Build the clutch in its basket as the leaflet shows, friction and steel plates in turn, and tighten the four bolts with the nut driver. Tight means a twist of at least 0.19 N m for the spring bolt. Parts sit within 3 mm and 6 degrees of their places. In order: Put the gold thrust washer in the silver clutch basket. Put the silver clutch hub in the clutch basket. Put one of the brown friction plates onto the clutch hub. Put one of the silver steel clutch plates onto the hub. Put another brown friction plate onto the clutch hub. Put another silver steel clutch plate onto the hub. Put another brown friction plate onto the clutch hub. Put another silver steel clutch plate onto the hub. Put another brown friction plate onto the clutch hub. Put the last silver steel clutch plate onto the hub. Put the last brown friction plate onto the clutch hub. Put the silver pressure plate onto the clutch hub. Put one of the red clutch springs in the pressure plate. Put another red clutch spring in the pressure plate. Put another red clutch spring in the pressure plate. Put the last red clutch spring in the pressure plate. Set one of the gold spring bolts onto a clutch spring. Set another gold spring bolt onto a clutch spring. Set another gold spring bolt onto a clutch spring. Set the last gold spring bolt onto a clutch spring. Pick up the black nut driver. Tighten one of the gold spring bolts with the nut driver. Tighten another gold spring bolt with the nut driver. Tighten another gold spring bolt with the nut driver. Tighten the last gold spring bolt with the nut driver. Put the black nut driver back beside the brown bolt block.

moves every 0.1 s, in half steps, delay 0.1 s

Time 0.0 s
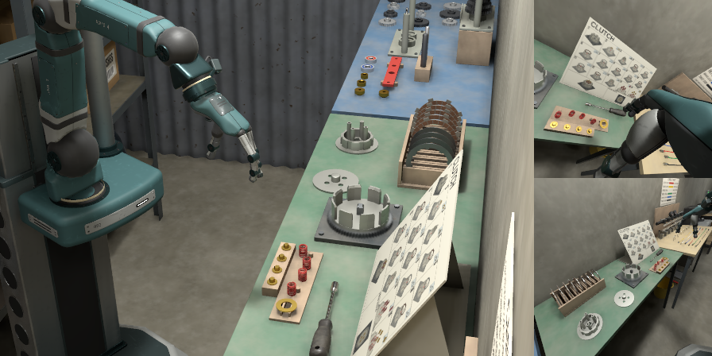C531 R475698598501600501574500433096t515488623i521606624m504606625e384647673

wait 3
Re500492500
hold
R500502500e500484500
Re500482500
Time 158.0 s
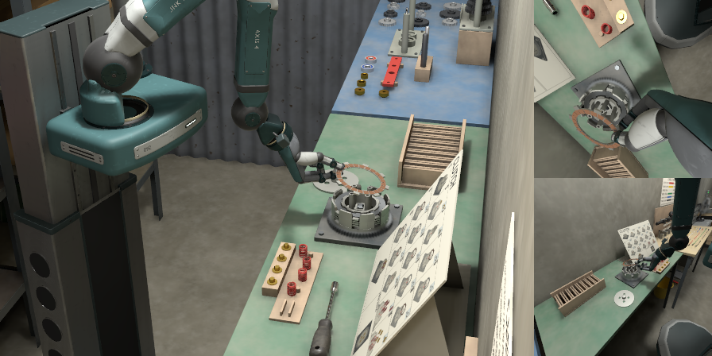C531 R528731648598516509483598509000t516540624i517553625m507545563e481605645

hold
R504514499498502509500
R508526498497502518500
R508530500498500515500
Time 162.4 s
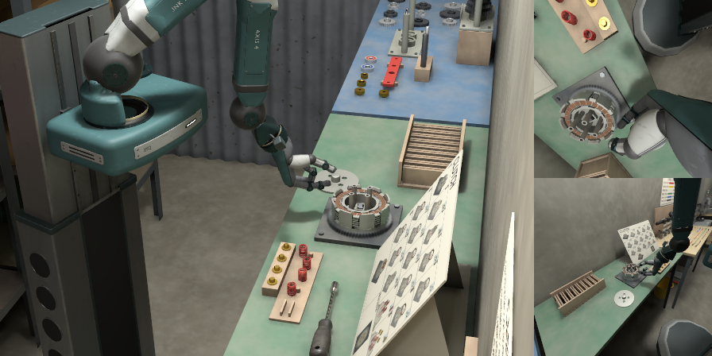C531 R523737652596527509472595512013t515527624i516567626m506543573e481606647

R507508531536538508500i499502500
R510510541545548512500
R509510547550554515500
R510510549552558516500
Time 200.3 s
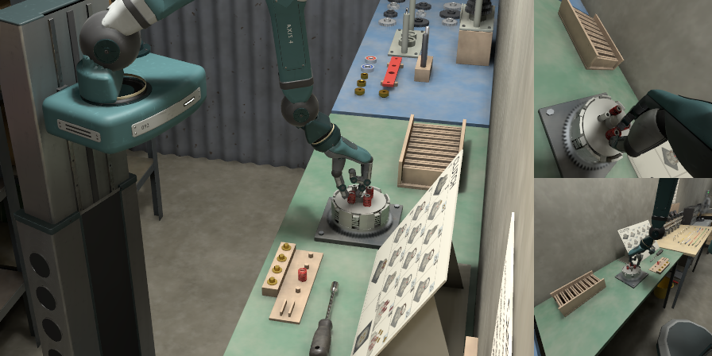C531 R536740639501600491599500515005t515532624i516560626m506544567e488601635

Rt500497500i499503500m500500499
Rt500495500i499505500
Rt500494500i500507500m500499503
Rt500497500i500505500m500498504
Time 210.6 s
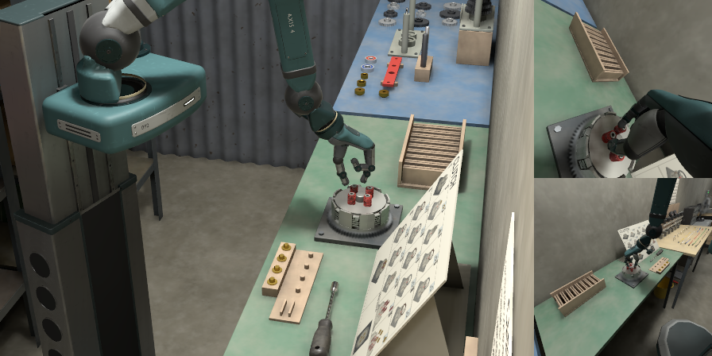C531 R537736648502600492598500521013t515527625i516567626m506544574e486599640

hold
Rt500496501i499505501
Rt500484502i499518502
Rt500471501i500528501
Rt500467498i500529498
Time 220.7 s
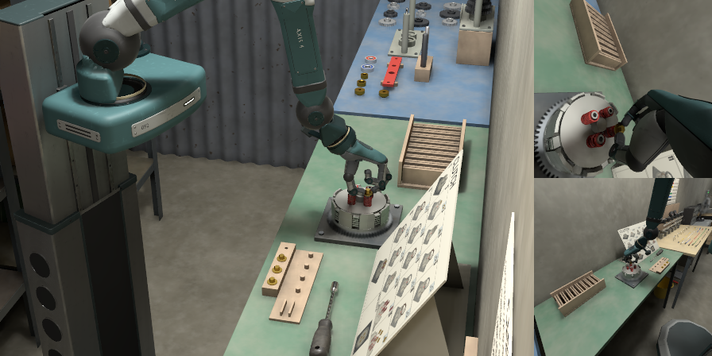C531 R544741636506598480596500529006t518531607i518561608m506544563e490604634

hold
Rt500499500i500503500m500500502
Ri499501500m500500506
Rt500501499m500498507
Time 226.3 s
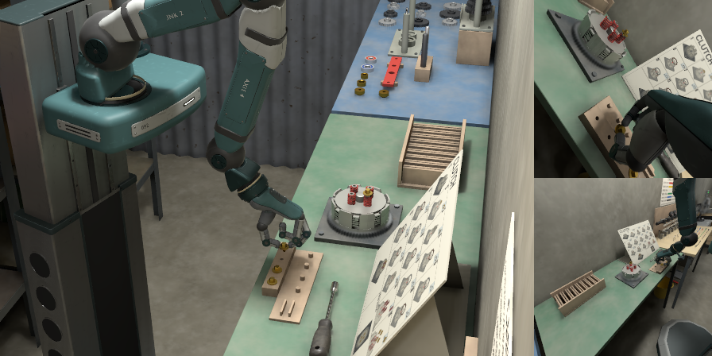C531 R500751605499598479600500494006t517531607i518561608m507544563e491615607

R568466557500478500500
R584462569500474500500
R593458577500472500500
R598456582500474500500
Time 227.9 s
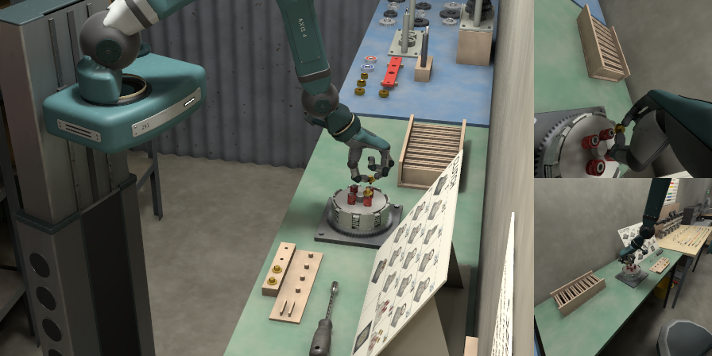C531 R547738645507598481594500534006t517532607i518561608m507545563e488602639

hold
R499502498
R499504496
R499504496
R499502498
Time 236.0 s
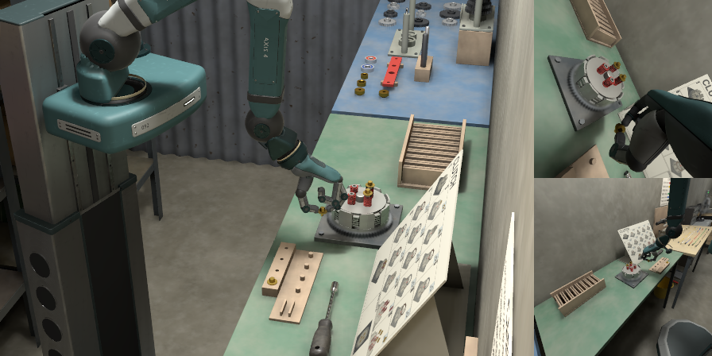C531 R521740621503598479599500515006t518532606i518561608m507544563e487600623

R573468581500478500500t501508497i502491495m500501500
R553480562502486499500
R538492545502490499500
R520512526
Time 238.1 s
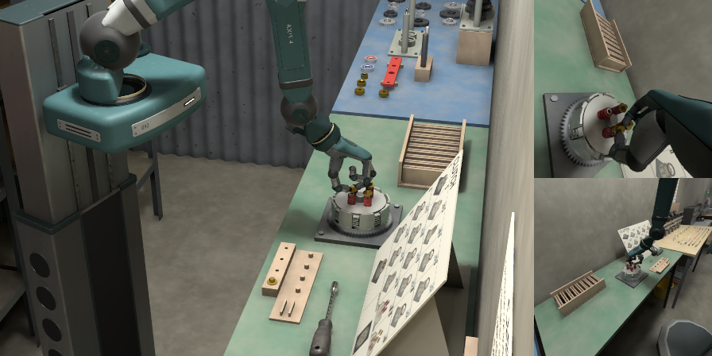C531 R536740638506598480595500530006t518531607i518561608m507545563e488601635

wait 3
Rt501504498i501496498
Rt501500500i500499500
Rt500498500i500502500
Rt500496501i500503500
hold
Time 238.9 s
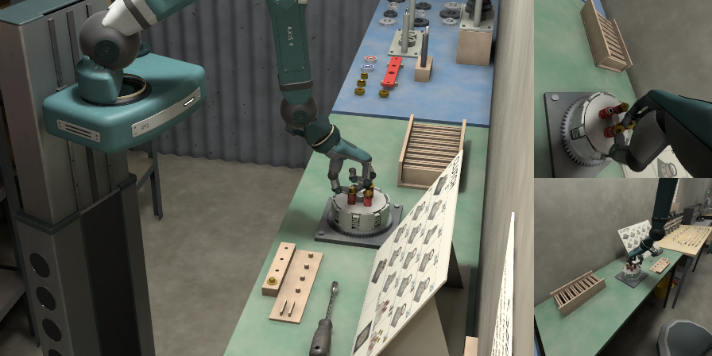C531 R536741638506598480595500530007t518531607i518561608m507545563e488602635

Rt500499500i500502500m500499503
Rt500501499i499501500m500499507
Ri499501500m500498507
R498490501m500500506
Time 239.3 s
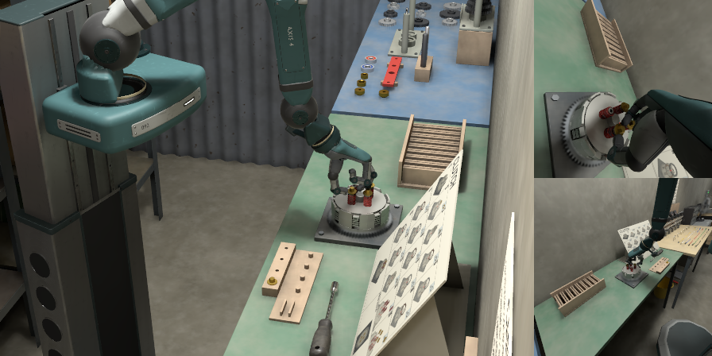C531 R536741638506598480595500530011t518528607i518564608m507544566e489602635

R498474499m500500504
R493470491500502500500m500500503
R484482480500504500500
R469500463500508500500
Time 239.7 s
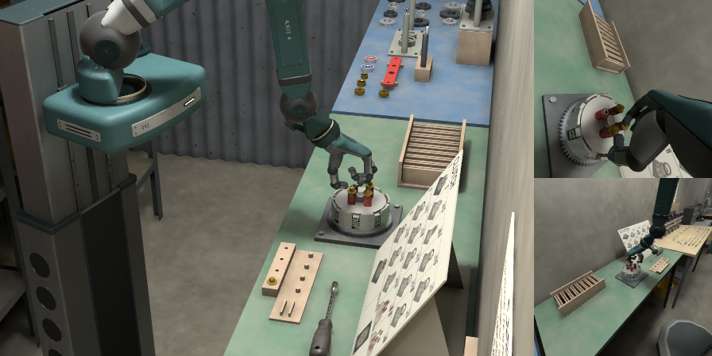C531 R536737638506598480595500530010t518529607i518565608m507543573e486599635

R456514448500514500500m500500501
R442526429500520500500
R427534413500524500500
R417538401500528500500
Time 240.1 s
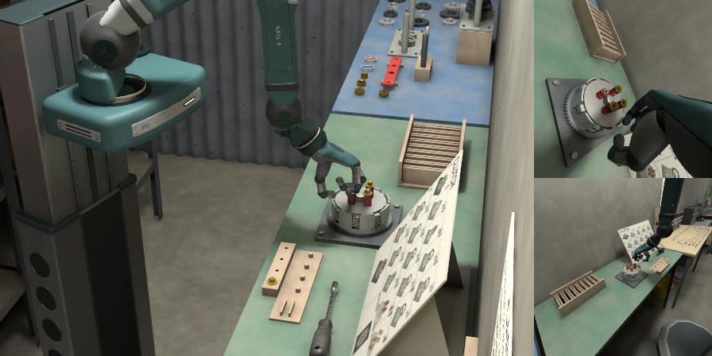C531 R525740625504598480598500518010t518529607i518565608m507543574e487601625

R414540396500532500500
R413540394500536500500
R411540392498538501500
R416538397498536501500
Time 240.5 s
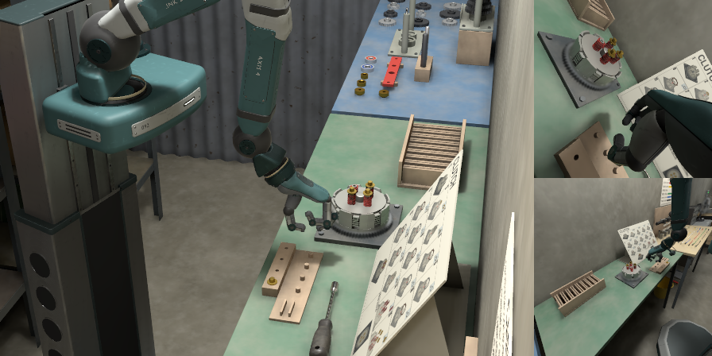C531 R508748604499598480600500494010t518529607i518565608m507543574e488609607

R426534409499534502500
R439528426499528502500
R455520444498520501500
R473510464498512501500
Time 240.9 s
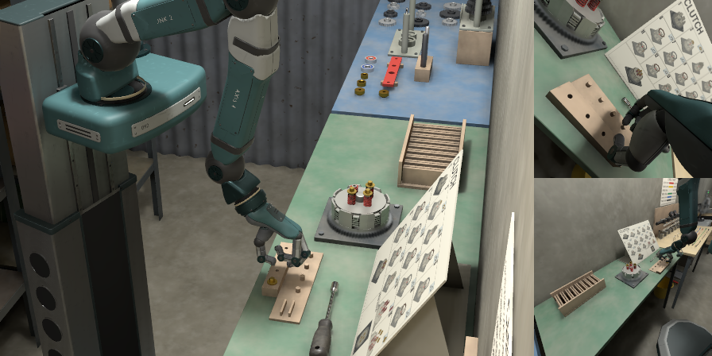C531 R495754589494598481597500475010t518529607i518565608m507543574e485615594

R487504483500506500500
hold
hold
hold
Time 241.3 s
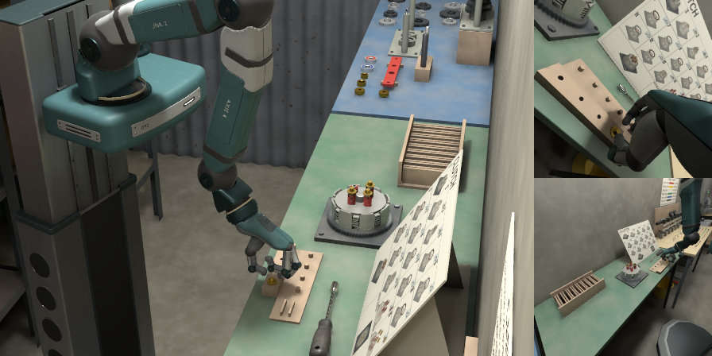C531 R492755585493598481595500469010t518529607i518565608m507543574e484617589

hold
R499508498
R499516496500500500500
R499520498
R501516498
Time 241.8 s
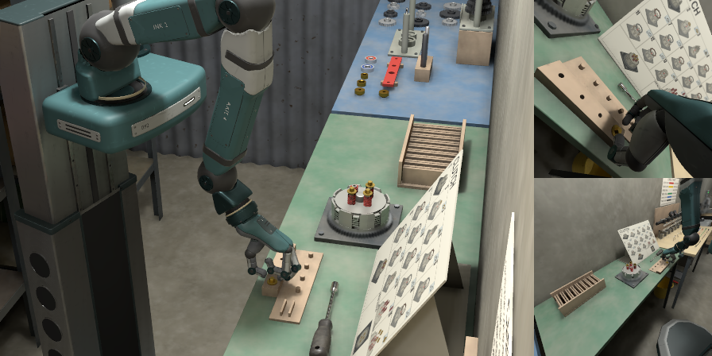C531 R492758584493598480595500469010t518529607i518565608m507543574e484620588

R500508500
hold
R498502501
hold
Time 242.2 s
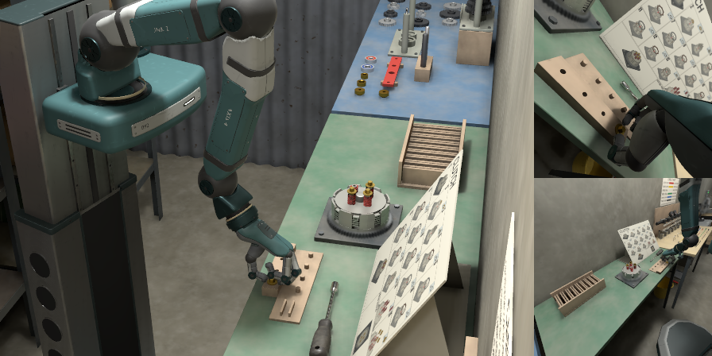C531 R492759584493598480595500469010t518529607i518565607m507543574e484621588

hold
Rt500505500i501496501
hold
Ri500496501
Rt500498499
Rt500501498i500497499m500500499
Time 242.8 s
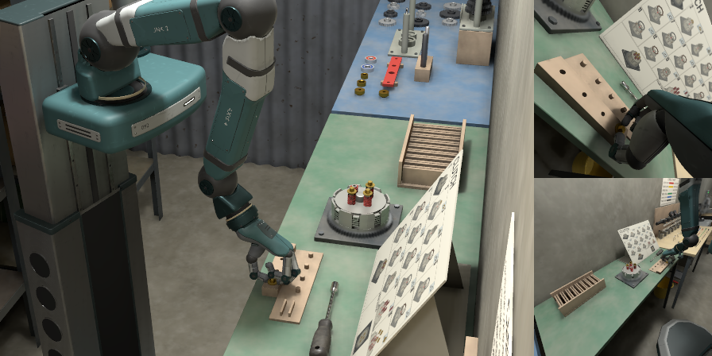C531 R492759584494598480595500469006t518532607i518562608m507543574e484621588

Rt500505497i501495497m500500497
Rt501508496i502493496
Rm500500497
Rt501509496i502492496m500500497
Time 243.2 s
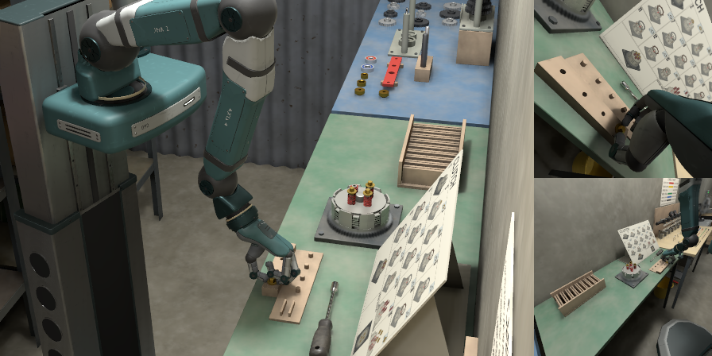C531 R492759584493598480595500469006t518531606i518561607m507543571e485621588

Rm500500497
R500500500m500500497
R500498500m500500497
R500496500
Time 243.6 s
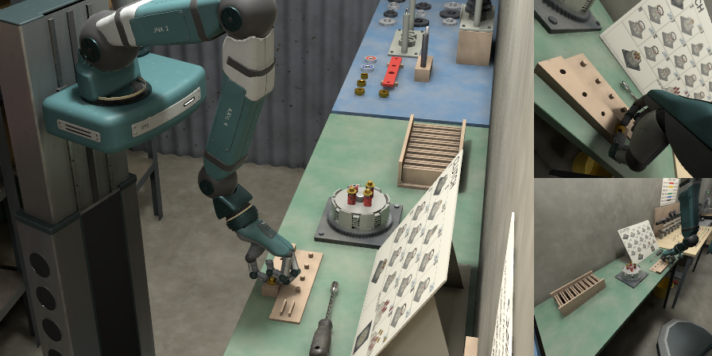C531 R492759584493598480595500469006t518531607i519561607m507543568e484621588

R500494500m500500497
R500494500
hold
Rm500501498
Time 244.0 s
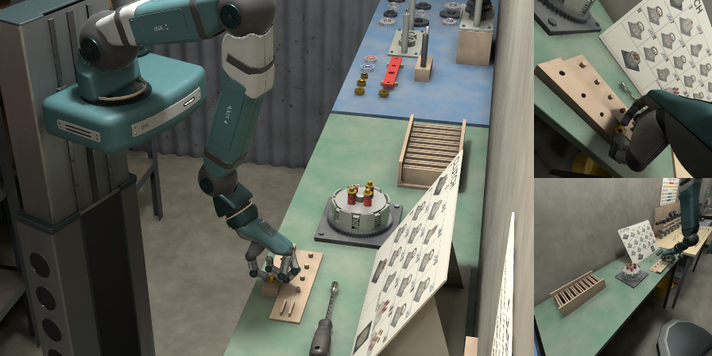C531 R492758584493598481595500469006t518531607i519561607m507543564e484620588

hold
hold
R500482500
R501466504
R511462516500494500500
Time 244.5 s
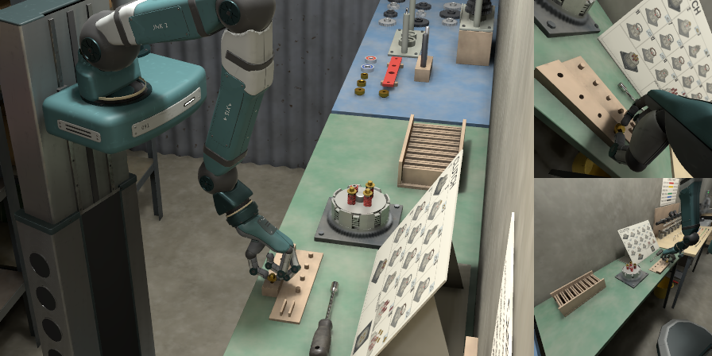C531 R492755584493598481595500469006t518531607i519561607m507544563e484618589

R524468533500486500500
R542472552500478500500
R553472570500472500500
R565470588500468500500
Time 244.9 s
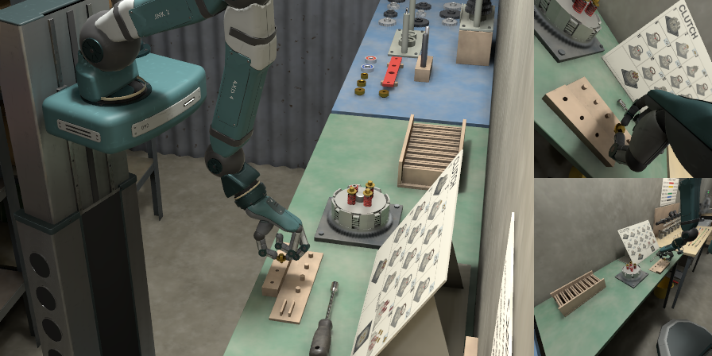C531 R500748594496598479598500483006t518531607i519561607m507544563e485609600

R574466599502464499500
R580462606502464499500
R581462608502464499500
R578462607502466499500
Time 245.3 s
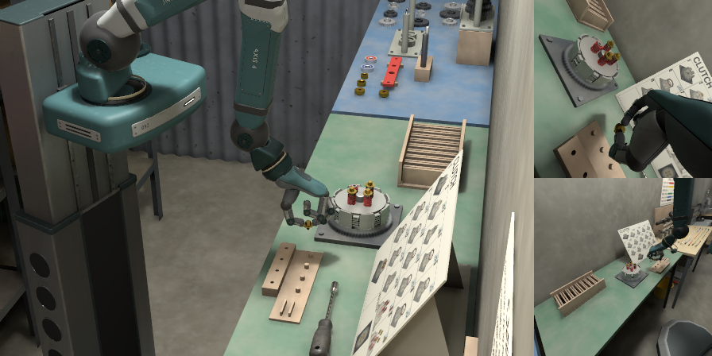C531 R513742612501598479600500505006t518531607i519561607m507544563e486602615

R578462607502468499500
R578464605502472499500
R572468600502476499500
R562472586502480499500
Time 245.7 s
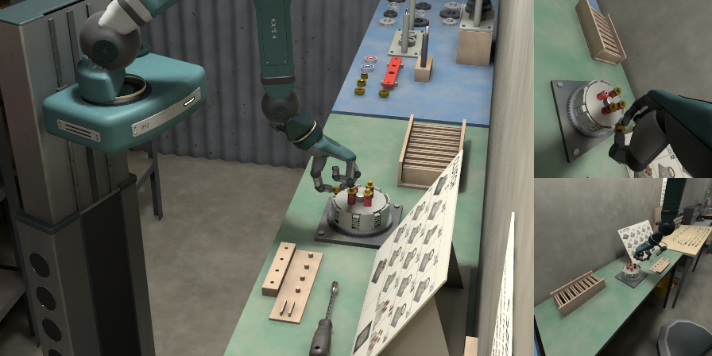C531 R529734633505598480596501526006t518531607i519561607m507544563e484596631

R547480570502484499500
R533498549501490498500
R521518531501494498500
R511532518500496500500
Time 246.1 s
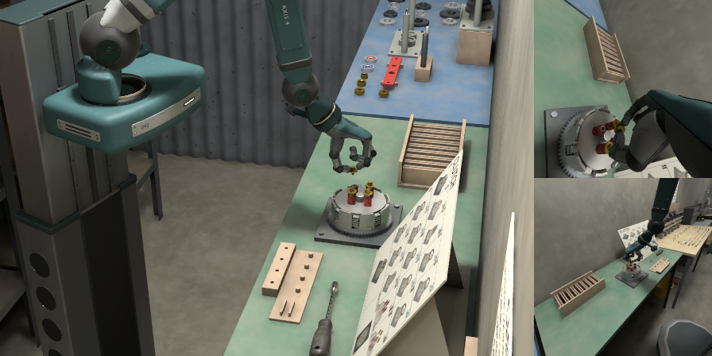C531 R538733646508598481593500536006t518531607i519561607m507544563e484596639

R504534507
R501522502
R498508501
hold
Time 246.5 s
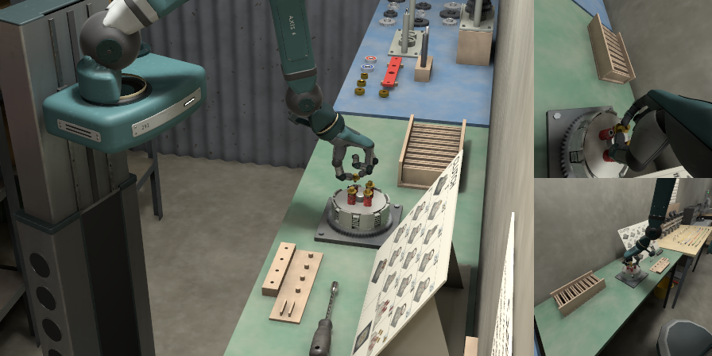C531 R539738647507598481593500537006t518531607i519561607m507544563e487600640

hold
hold
R499502498
R499506496
hold
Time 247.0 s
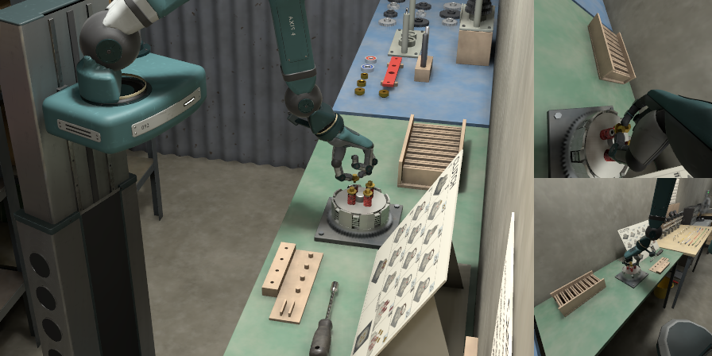C531 R538738647507598481593500537006t518531607i519561607m507544563e487601640

R500504500
R500504500
R500506500
R500506500
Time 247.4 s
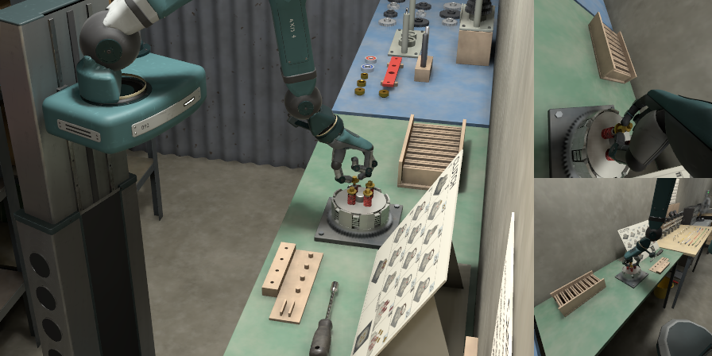C531 R538739647507598481593500537006t518531607i519561607m507544563e487601640

R500506500
R500506500
R499506498
R500504500
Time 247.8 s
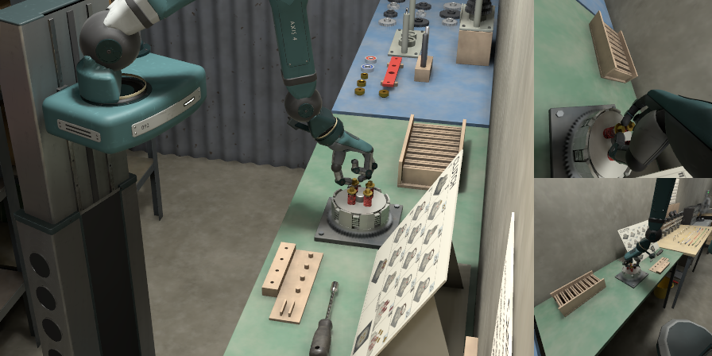C531 R538740647507598481593500537006t518531607i519561607m507544563e488602640

R500502500
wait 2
Rt501505498i500496498
Rt501500500i500499500
Rt500498500i500502500
Rt500497500i500503500
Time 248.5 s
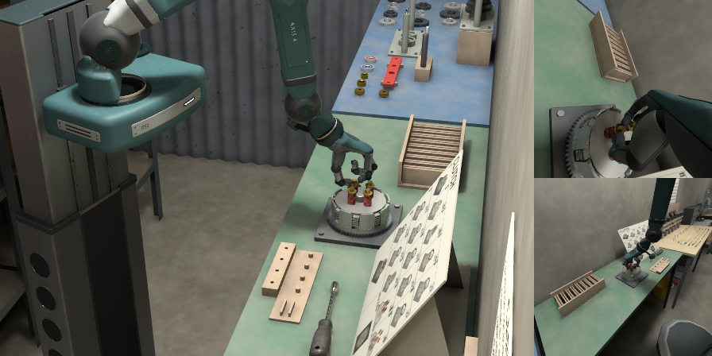C531 R538741647507598481593500537006t518531607i519561607m507544563e489603640

hold
Rm500499504
Ri499501500m500499506
Rm500501507
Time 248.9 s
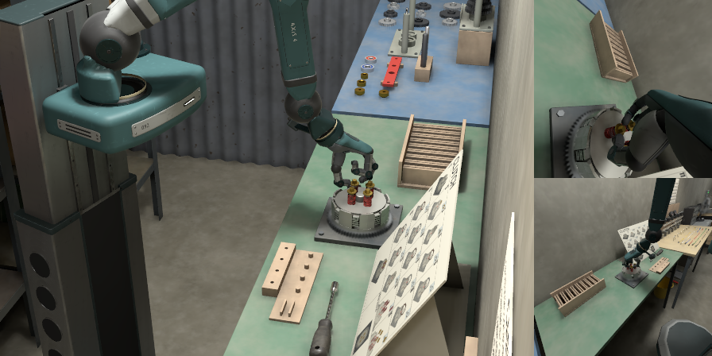C531 R538741647507598481593500537010t518529607i519564607m507543565e489603640

R500490500m500500506
R500476500m499500505
R500466500
R498464499m500500502
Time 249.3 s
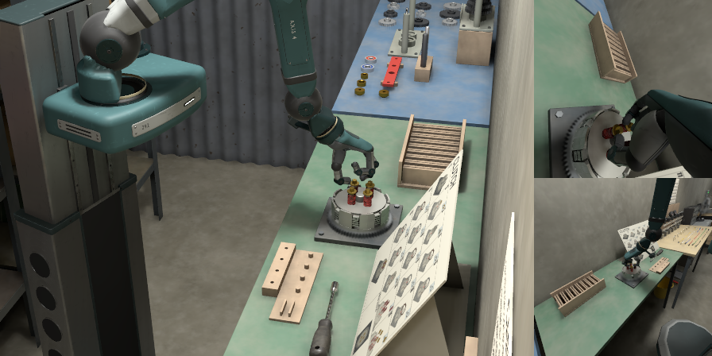C531 R538739647508598481593500537010t518529607i518565607m507543572e487601640

R498474499
R500486500m500500501
hold
hold
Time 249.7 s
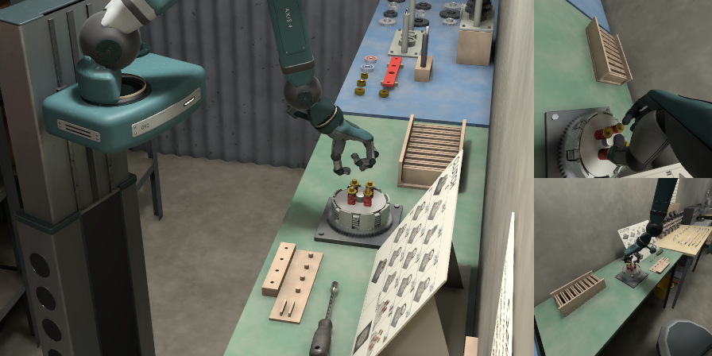C531 R538733647508598481593500537010t518529607i518565607m506543574e484596640

hold
Rt500500501i499501503m500500501
Rt500494509i499509511m500501510
Rt501479517i499523517m499514535
Rt500470516i502534513m499537547
Rt500470508i505529505m501558538
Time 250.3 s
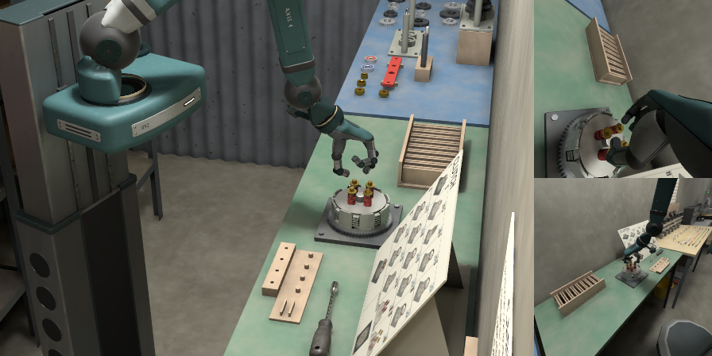C531 R538733647507598481593500537024t518521616i516576620m506544588e484596640

Rt497479500i506516499m501543516
Rt497489498i505505499m501527502
Rm501512499
Rt499498499
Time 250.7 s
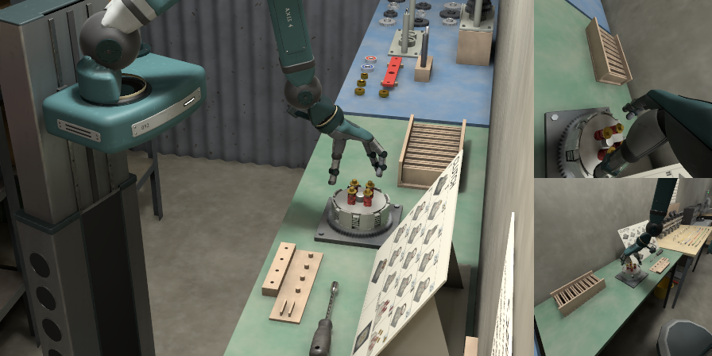C531 R538733647507598481593500537096t516490624i523605625m506599626e484596640

hold
R499494498t500512501i500488501m500489500
R498482494500502500500t500516501
R495478483499504498500t500515501i500488500m500489500
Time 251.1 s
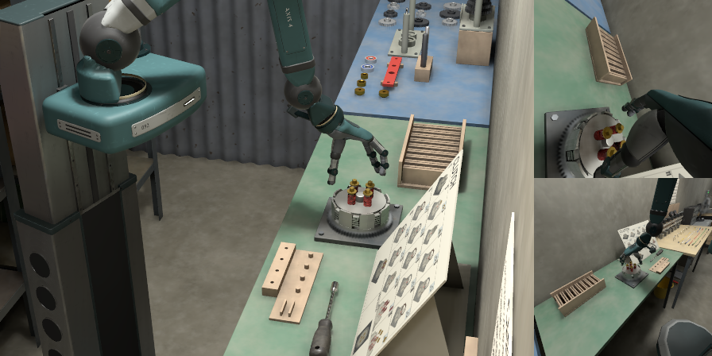C531 R538733646507598481593500537096t515491624i524602625m507603626e484596640

R490482465499506498500t500512500i500490500m500489500
R485486442497508497500t500513500i500489500m500488500
R479484419495512495500t500512500i500489500m500488500
R475482399494516493500t500505500i500490500m500489500
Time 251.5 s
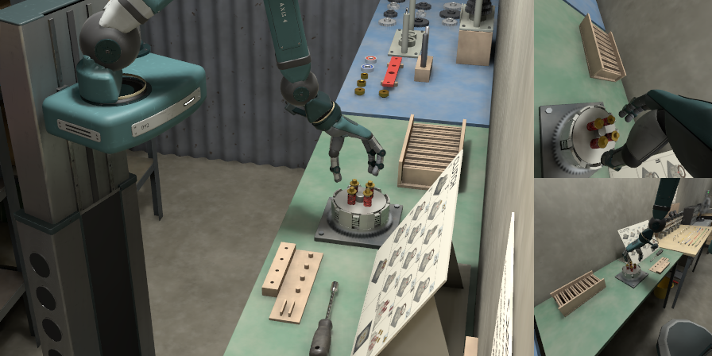C531 R536729638508597479595499532057t515512624i524584626m507585626e480592634

R471478385492520494500t500503500i500495500m500495500
R469478376490520495500t500499500i500499500m500499500
R468476374490522495500t500506499i500498499m500497499
R467476372490522495500t500501500i500498500m500497500
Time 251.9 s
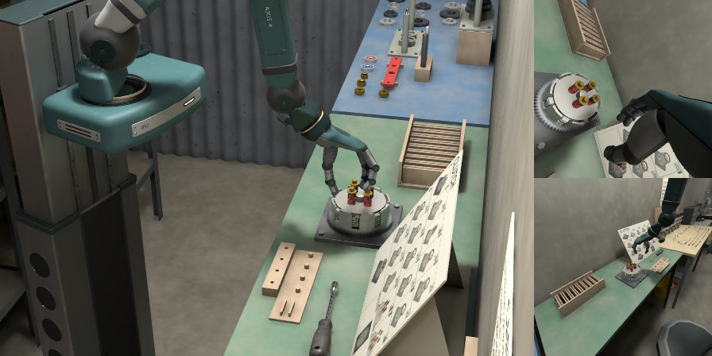C531 R531724614510596472598496519047t516516624i524578626m507578626e476588622

R467476372488522495500t500507499i500495499m500494499
R467478372489522497500t500499500i500501500m500501500
R467476370489522497500i500501500m500501500
R467476370487522498500
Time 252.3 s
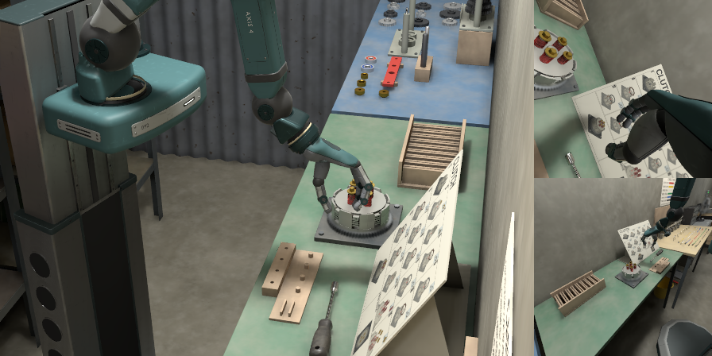C531 R525719589508593465600493503040t516520624i524575625m507575625e469586610

R465476371487520498500m500501500
R466476373487520498500
R467476372487520499500
R470478382487518499500
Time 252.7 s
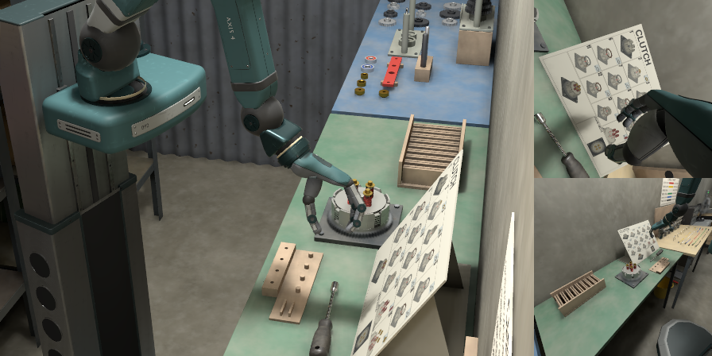C531 R519715566504590457599491491043t515518624i524576625m507576625e464585603

R472482396490514501500
R476486417492510500500
R483488440494508500500
R488492464496504501500
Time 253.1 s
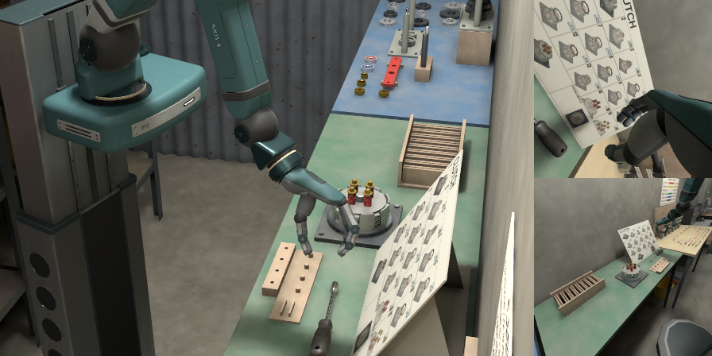C531 R514710544499587450598490480043t515518624i524576625m507577625e459585595

hold
R498500494498500501500
hold
hold
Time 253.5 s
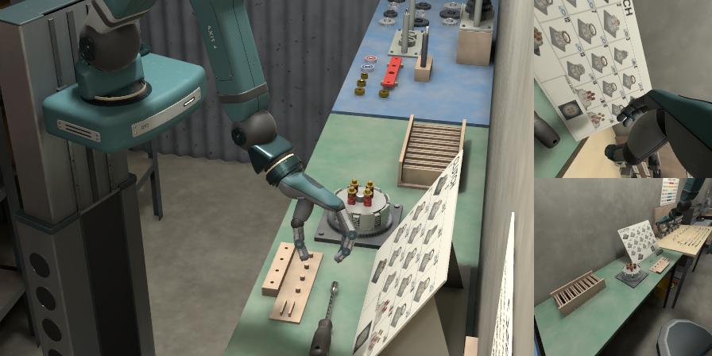C531 R513710540498586449597490480043t515518624i524576625m507577625e459585594

R498502501
R498512501e500512500
R500524500e498526501
R500538500e498538501
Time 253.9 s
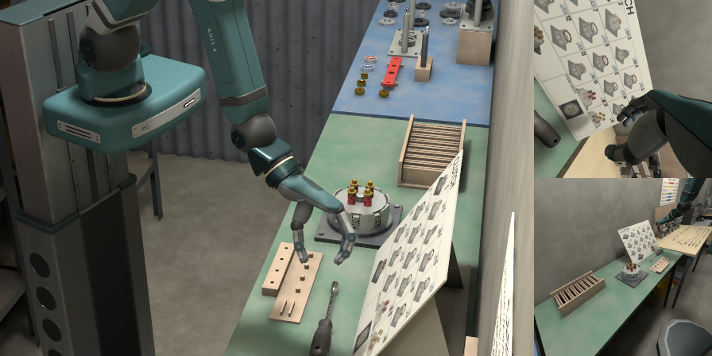C531 R513712540498586449597490480043t515518624i524576625m507577625e459588594

R500546500e501546498
R500554500e507550494
R500550500e505548495
R500544500e502544499
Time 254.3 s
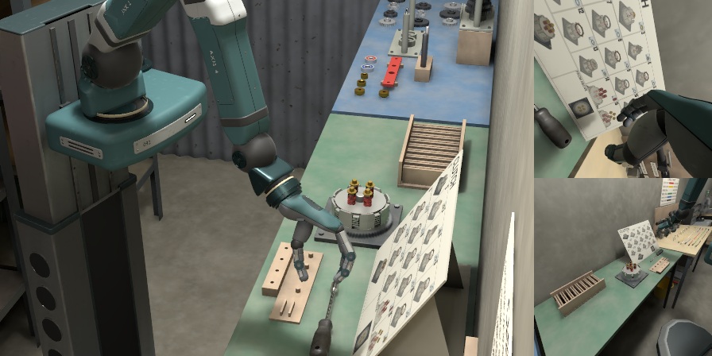C531 R513722540498586449597490480043t515518624i524576625m507577625e459595594

R500540500e498542501
R500542500e500544500
R500542500e500544500
R500542500e500542500
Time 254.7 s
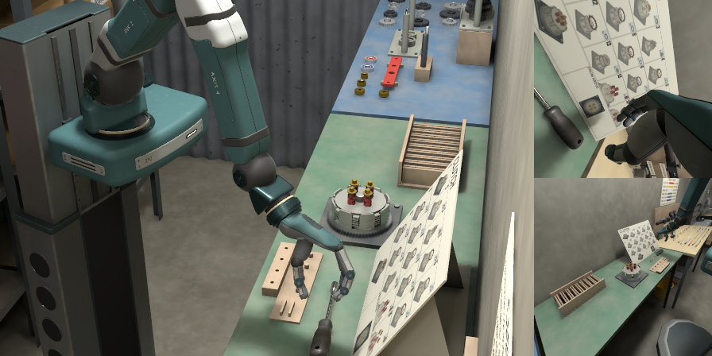C531 R513731540498586449597490480043t515518624i524576625m507577625e460605594

R500542500e500542500
R500540500e500542500
R500538500e498540501
R500540500e500540500
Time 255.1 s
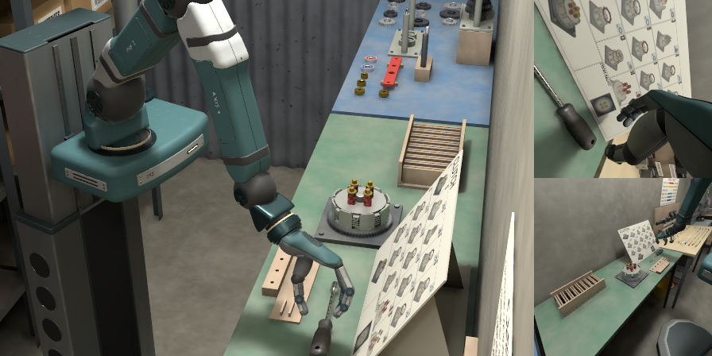C531 R513739540498586449597490480043t515518624i524576625m507577625e460613594

R500542500e500542500
R500540500e498542501
R500532500e493536506
R500520500e493526506
